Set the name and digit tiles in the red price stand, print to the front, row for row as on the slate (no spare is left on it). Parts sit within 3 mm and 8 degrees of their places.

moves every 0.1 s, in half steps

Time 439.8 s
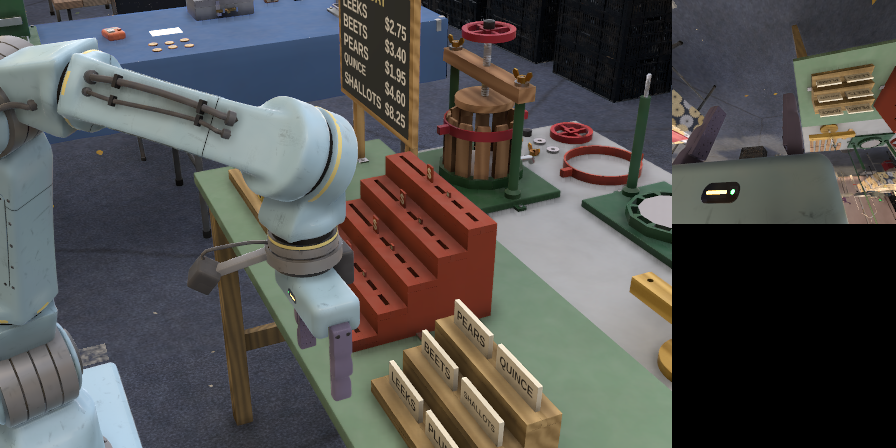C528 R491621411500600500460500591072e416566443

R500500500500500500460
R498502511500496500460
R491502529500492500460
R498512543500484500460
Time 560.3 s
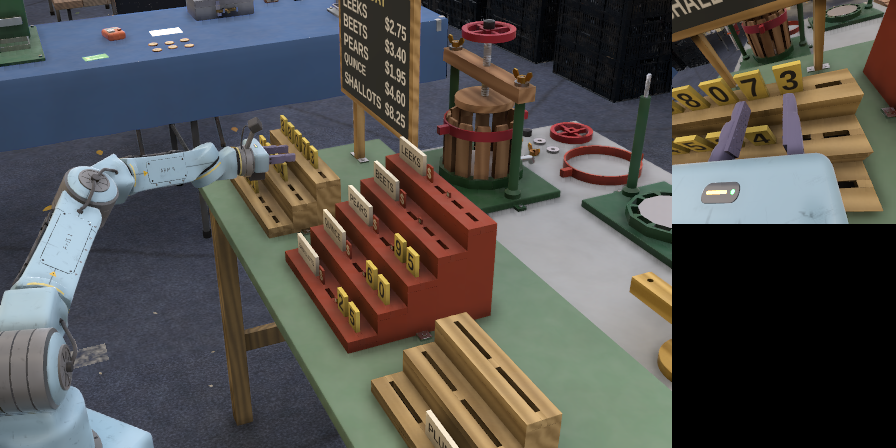C528 R471687673593509537537499407040e382668587

R485520535
R496514512
hold
hold
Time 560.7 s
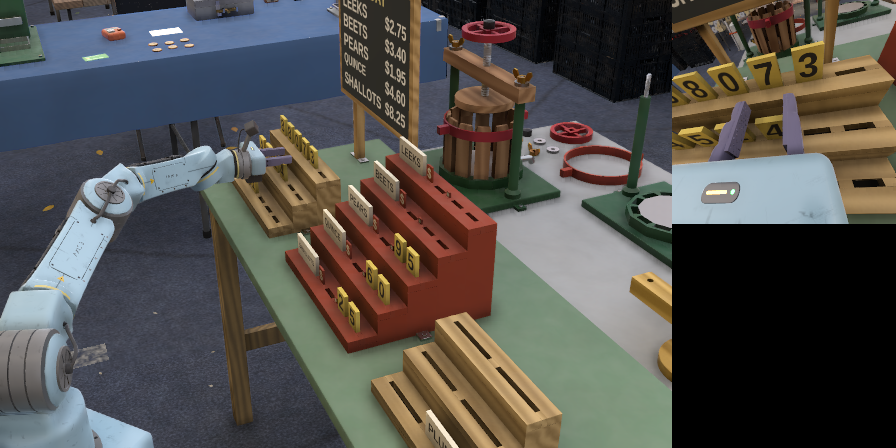C528 R468691679592508537537499407040e386673587

hold
R498508501501500497500
R499518503503500497500
R498520505
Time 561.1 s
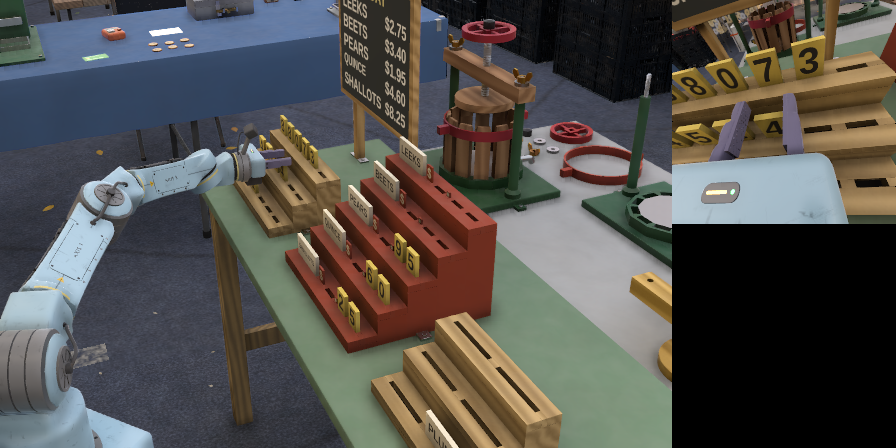C528 R468693679592506537538500407040e386675588

R499514504
R499508503
hold
hold
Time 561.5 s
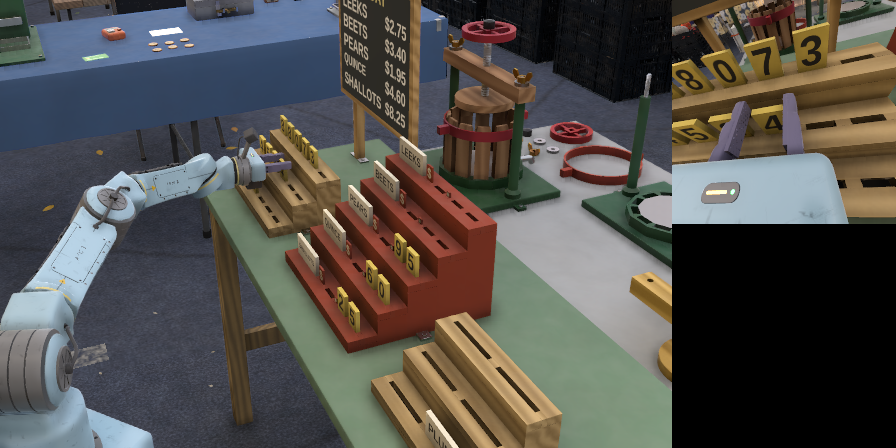C528 R468695680592506538538500407040e387677588

R500500500500500500460
hold
hold
hold
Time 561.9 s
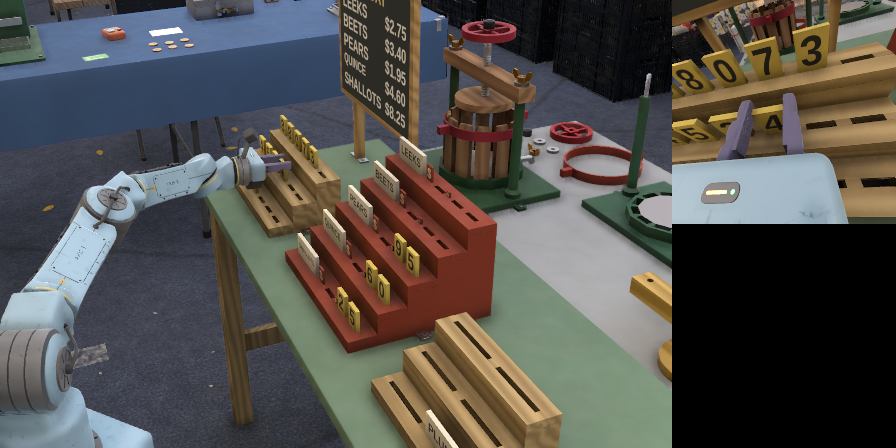C528 R468695680592506538538500407033e387677588

hold
hold
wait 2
R500482500
R501462497
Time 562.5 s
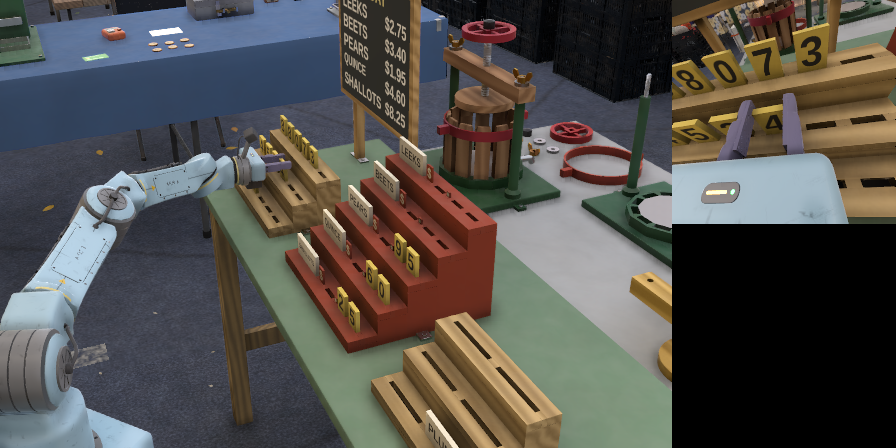C528 R468694680593506538538500407033e387676588

R498450482
R494456464
R493470448
R498490433
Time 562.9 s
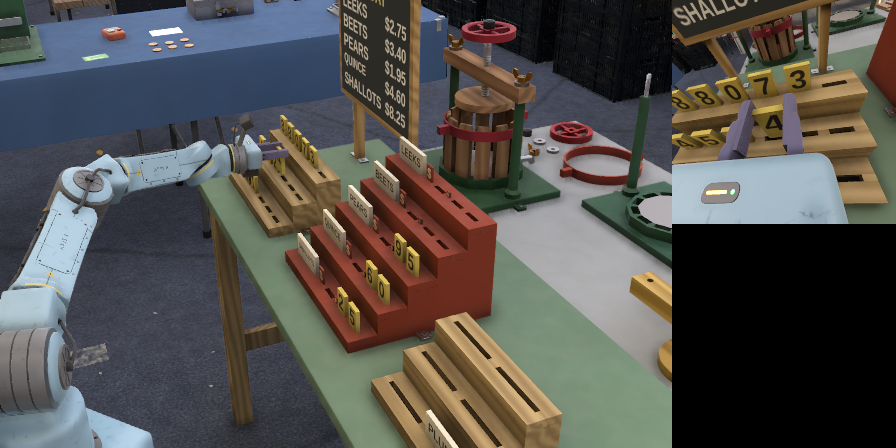C528 R467685673592506538538500407033e377666586

R503498423
R514498413
R528500404
R538500400
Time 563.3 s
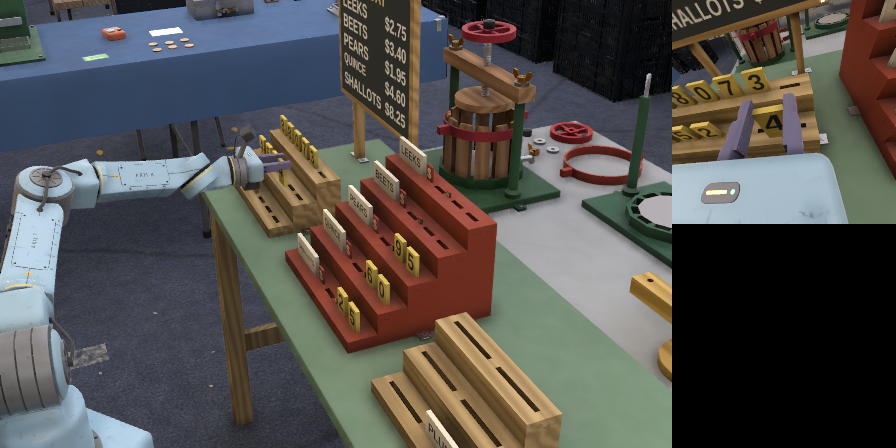C528 R470684654592506538538500408033e361666584

R540498402
R540498402498500501500
R539498404
R538498407e515584501
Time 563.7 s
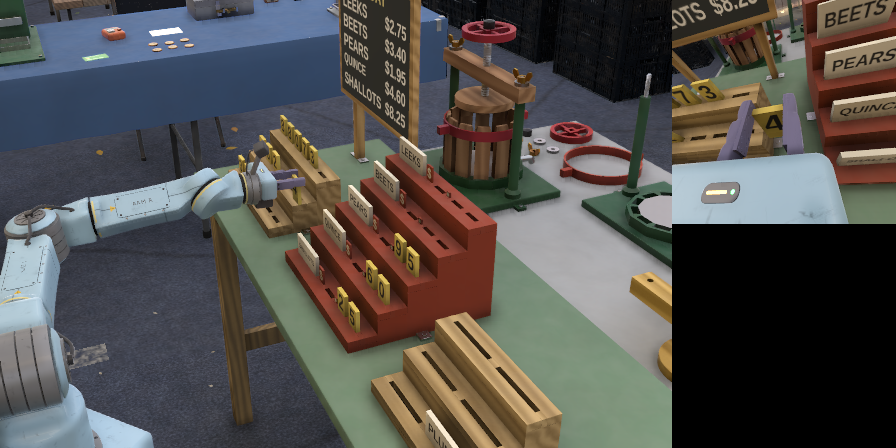C528 R479684633592507538538499407033e356689585

R538498407e519560500
R539496404e528550501
R541498403e539548502
R541498405501502502500e541536503
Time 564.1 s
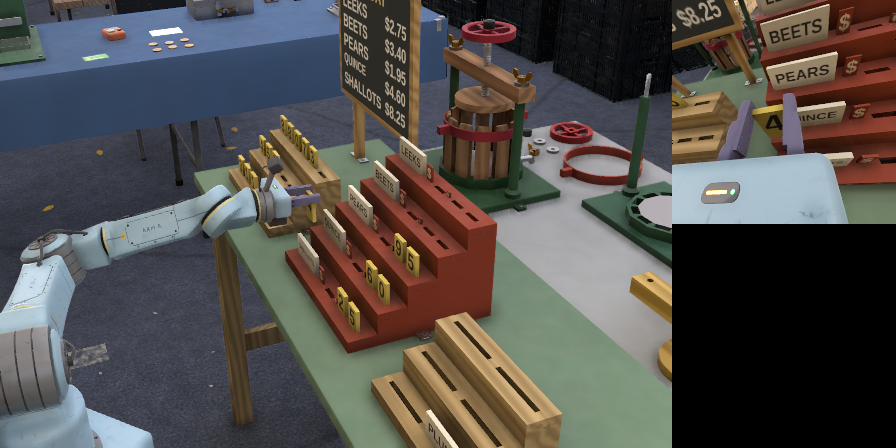C528 R486683614592507538538499408033e362701585

R541498405
R543498405
R548500407
R556506415
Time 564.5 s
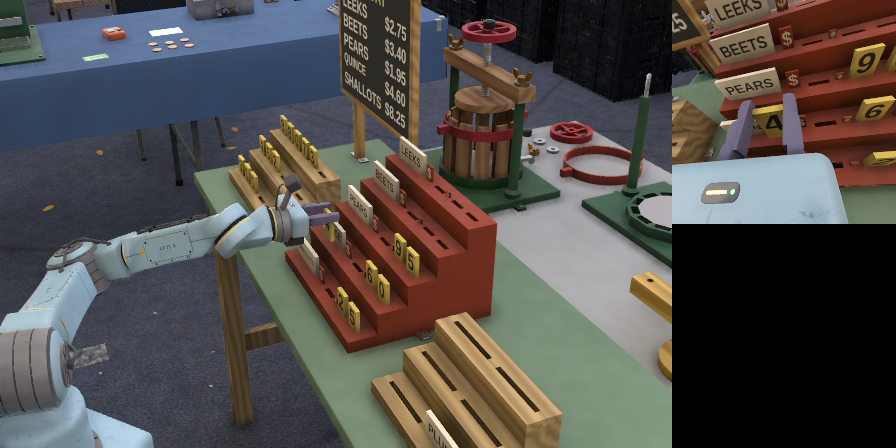C528 R497682591593507537537500407033e374705586

R559516427
R552528455e557506499
R537532483e534502499
R518524498e512506498
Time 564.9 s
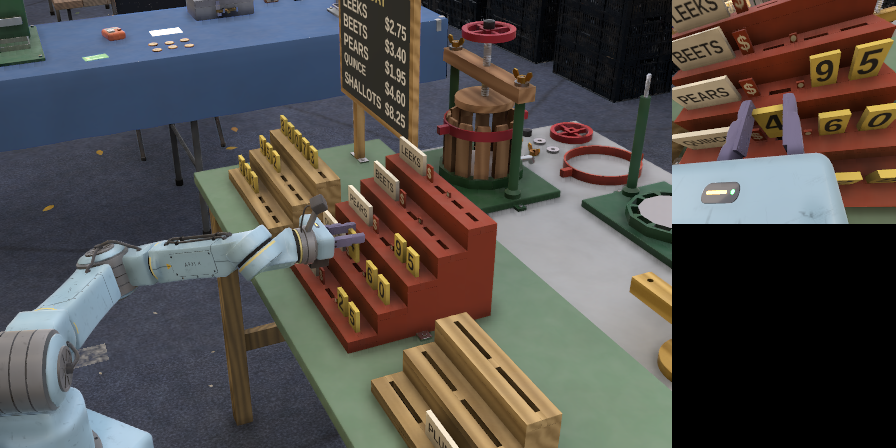C528 R507687581593507537537500407033e386706586

R506514500e503510497
R500508500e497506499
hold
hold
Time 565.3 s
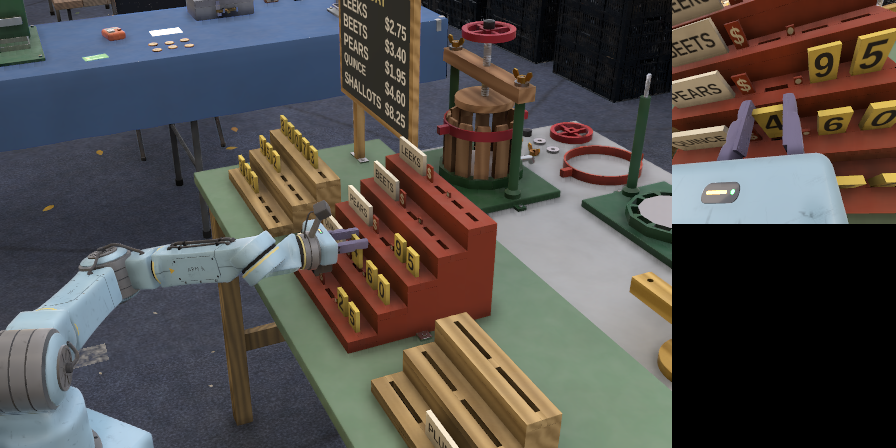C528 R508689581593507537537500407033e386707585

hold
R500502500
R500506500500502500500e494496502
R500510500e492494503
R499512503e494498500
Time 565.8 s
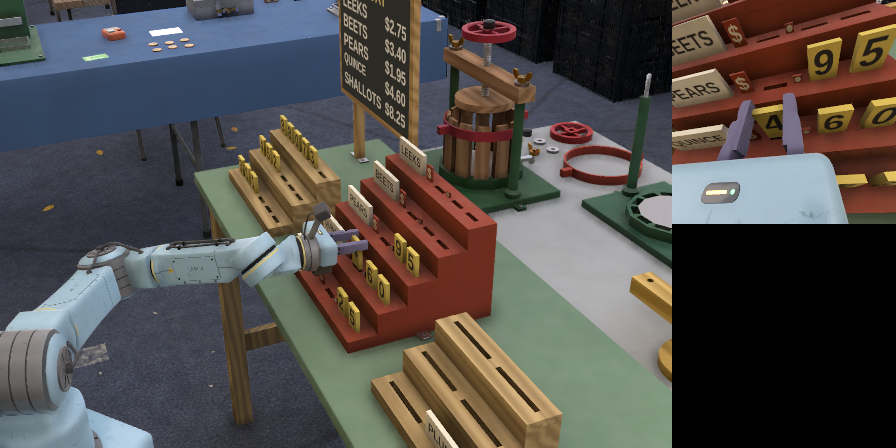C528 R508690581593507536536500407033e386707586

R500512500502500499500e494498500
R500512500e496502499
R500512500e497508499
R501512502e497510499
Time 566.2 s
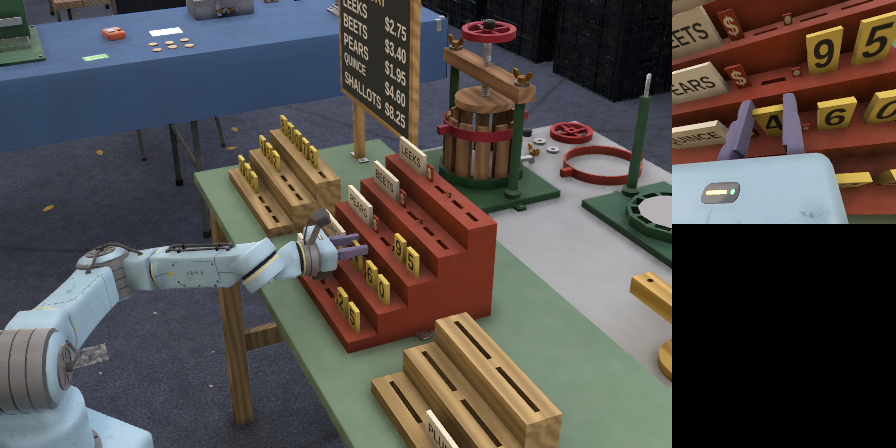C528 R508693581593507536536501407033e385707585

R501512502e497508499
R498510501
R498506501
hold
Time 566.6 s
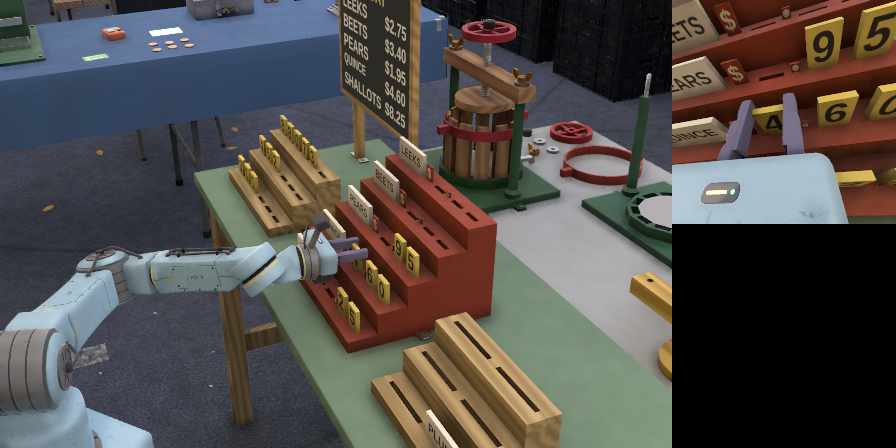C528 R508695581593506536536501407033e385709585

hold
R500500500500500500500
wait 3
R500500500500500500510
R500500500500500500506
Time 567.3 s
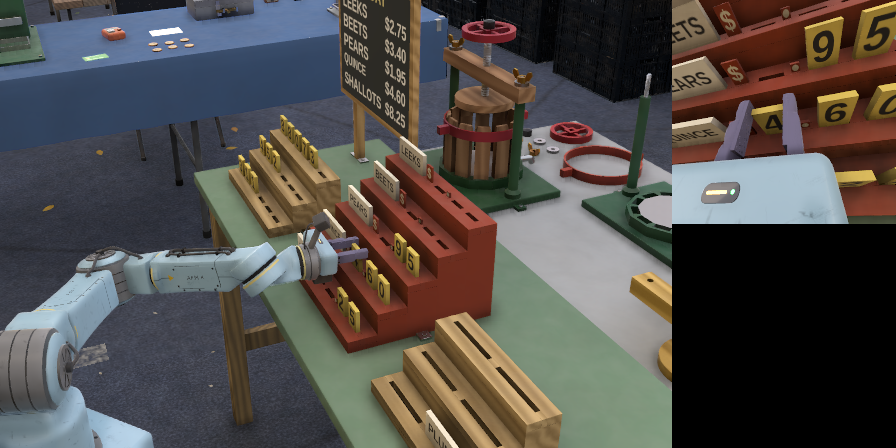C528 R508695581593506536536501407039e385709585

hold
hold
hold
hold
R500488500498500501500
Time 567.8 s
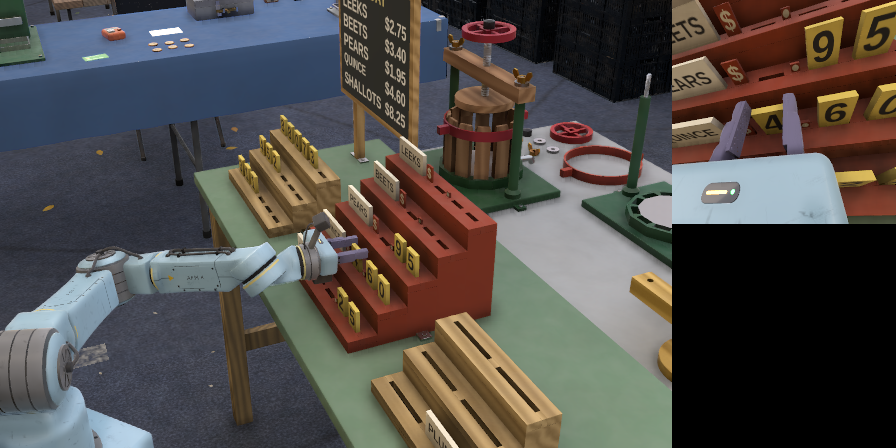C528 R508694581593506536536501407039e385709585

R501474502
R494460515
R483458537498498501500
R466474567499496503500
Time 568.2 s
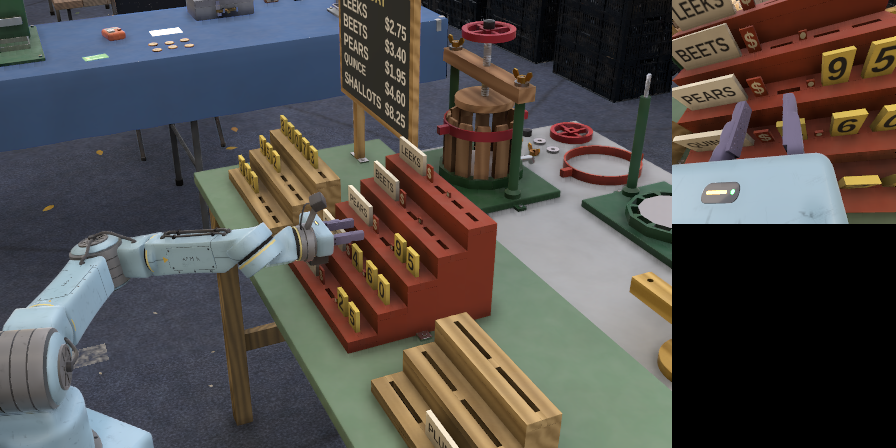C528 R506686586593507537537500407039e383701587

R453498586499496503500
R447510597499496503500
R447510597499496503500
R444510595499494503500
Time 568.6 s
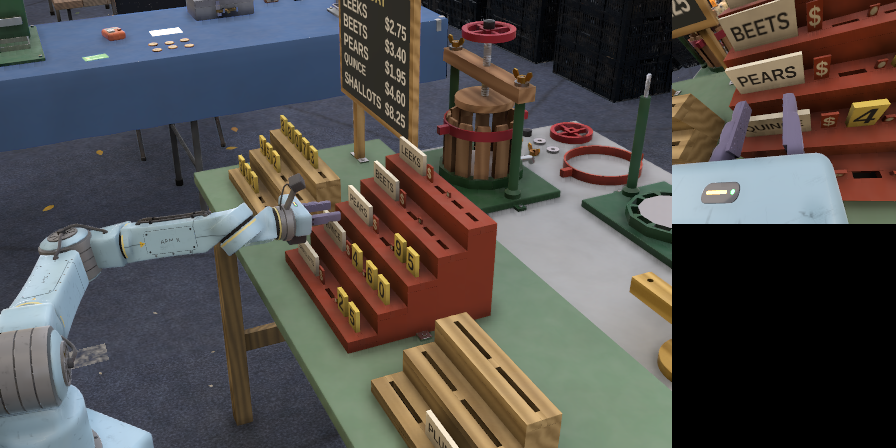C528 R496688605591509539540500408039e369697586

R444512595499494503500e451486493
R446510595499494503500e456478494
R444510595499494503500e458470493
R443510594499494503500e466464495
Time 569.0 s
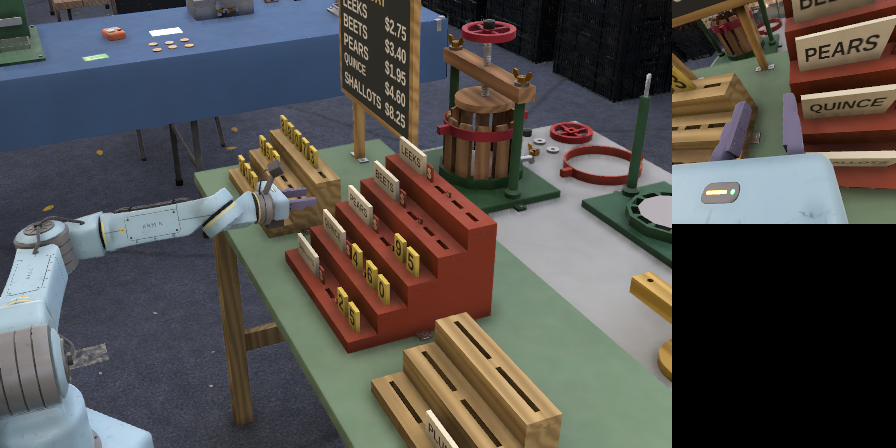C528 R482690628589511544544500410039e359692585

R444510595499494503500e475460496
R445512597499494504500e482452498
R446510595499494504500
R446510595497494503500
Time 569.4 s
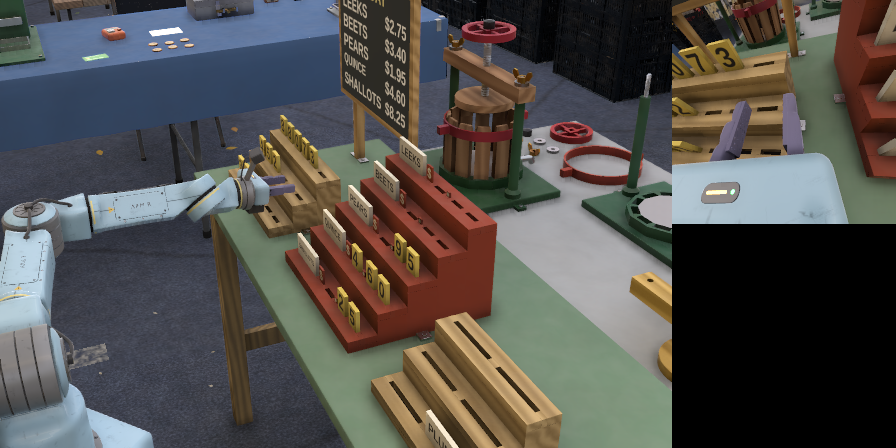C528 R470693649587514547548500412039e355682584

R446508595497496503500
R447512597497496503500
R447512597499494503500
R448514596499494503500
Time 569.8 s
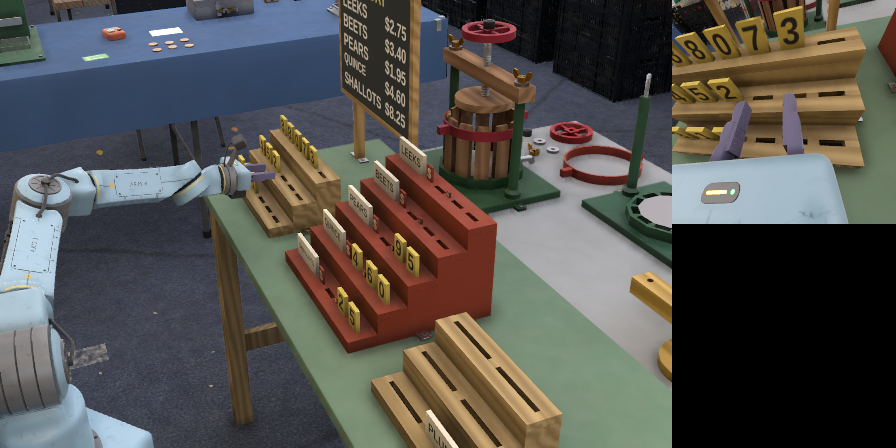C528 R457696670585516550551499414039e361669585

R453518592499496503500
R462522581499496503500
R473526564
R486522534
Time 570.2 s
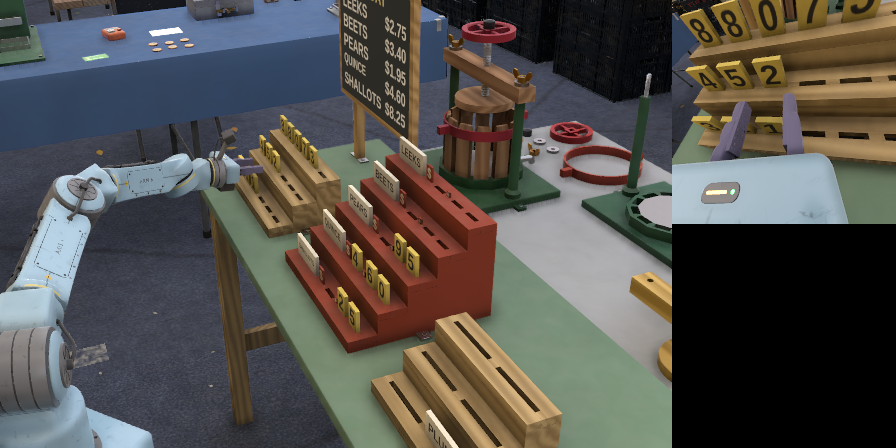C528 R450700686584518552552499415039e374671587

R496518512
hold
hold
hold
hold
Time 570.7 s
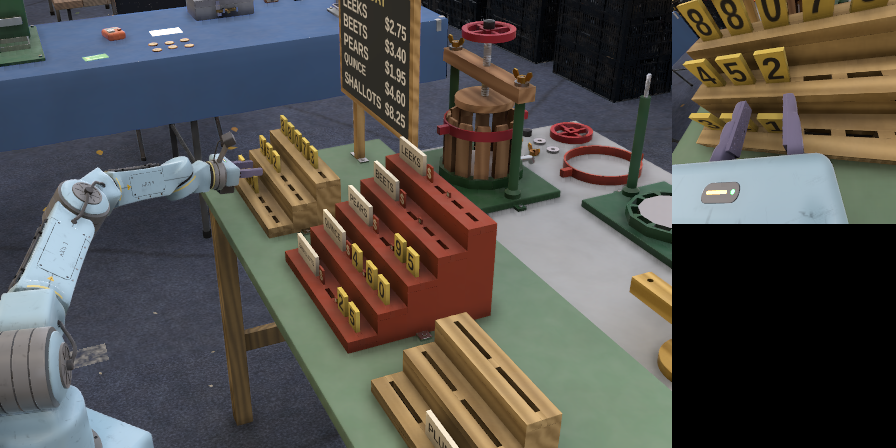C528 R450702686584518552553499415039e376673587

R500508500502498499500
R500516500
R499518503
R499514503
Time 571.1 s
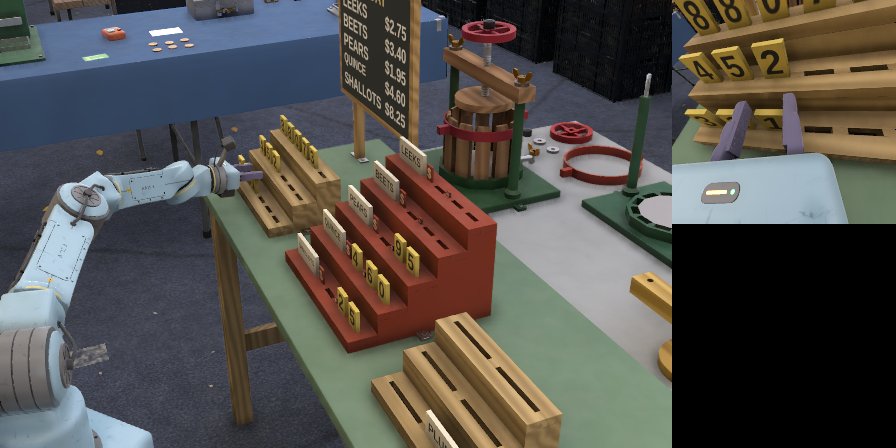C528 R450704687583517553554500416039e375675587

hold
hold
R500500500500500500461
hold
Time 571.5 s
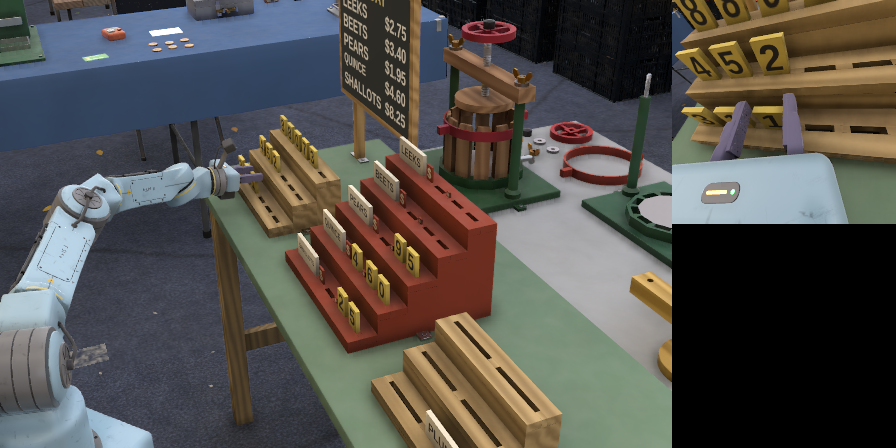C528 R449705687583517553553500415036e375676587

hold
hold
hold
hold
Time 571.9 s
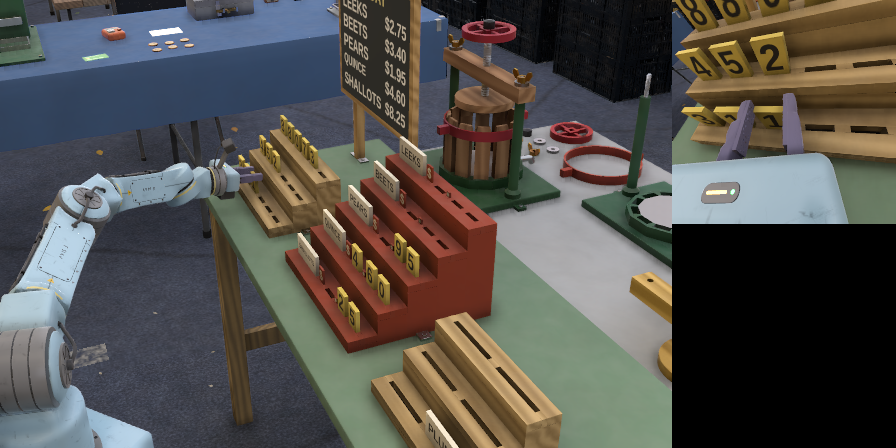C528 R449705687583517553553500415033e375676588

R502482499
R501462497
R504444486
R511442471
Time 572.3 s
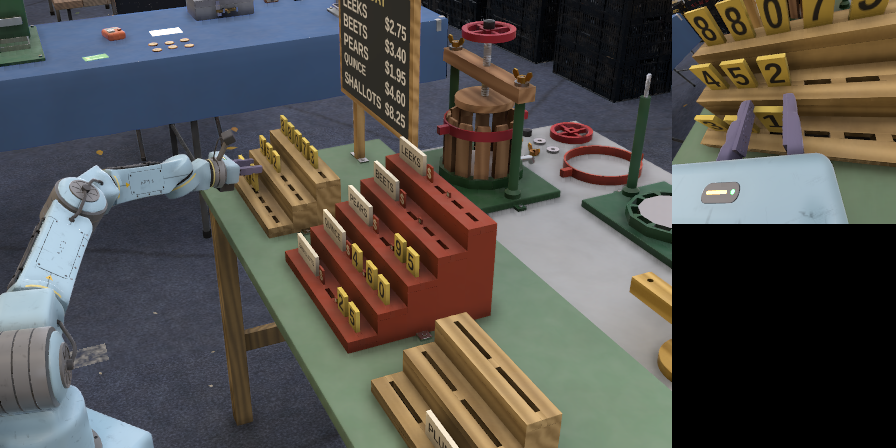C528 R450698686583517553554500416033e374671587

R524450445
R532464426
R540472414
R549476409
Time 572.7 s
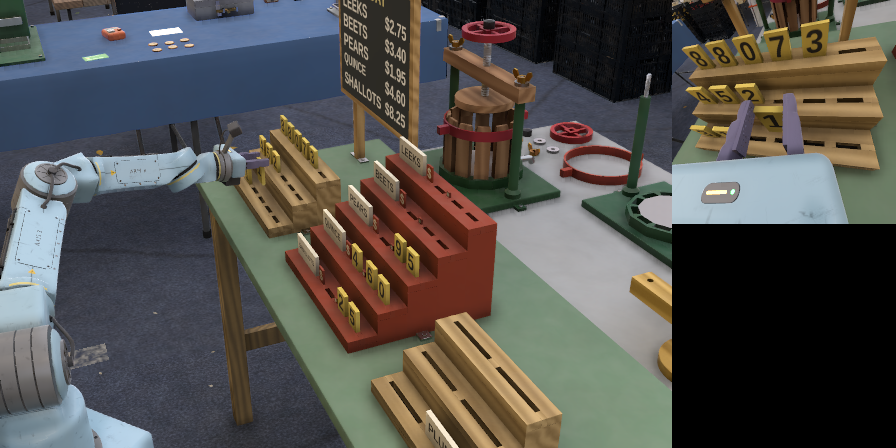C528 R455690673583517553554500416033e363662584

R553480408500502500500
R553482408
R553482408e482546502
R554480410e497536503
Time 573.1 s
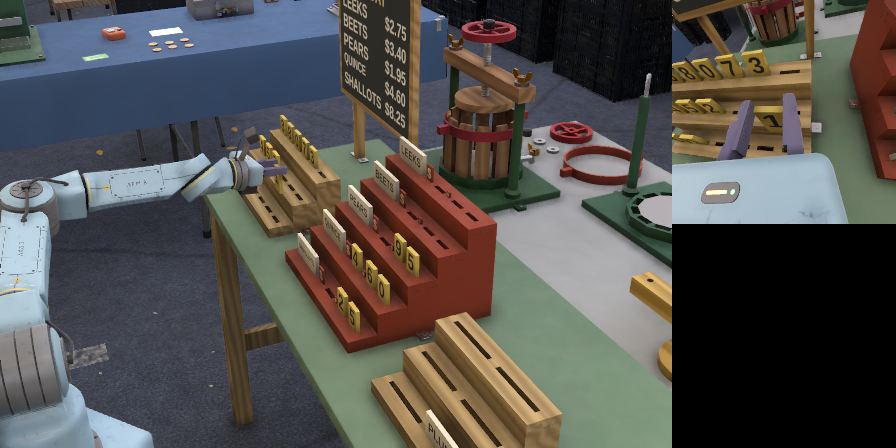C528 R468685651583517552553500415033e355671584

R554478410e508530506
R554480410e517522507
R555480407e526514508
R555480407e532504508
